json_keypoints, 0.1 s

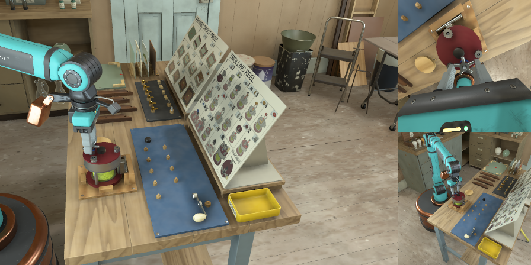R 402 -400 130, 0 0 -100, -58 -81 0, 46. Camera 114 -1252 742, 53 65 -54, 80 -60 6
{"arm": {"points": [401.8, -399.9, 250.2, 420.9, -373.1, 130.2, 382.2, -426.8, 130.3]}}

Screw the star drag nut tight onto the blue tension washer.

{"arm": {"points": [401.8, -400.2, 250.0, 424.9, -369.4, 130.0, 378.0, -430.8, 130.1]}}
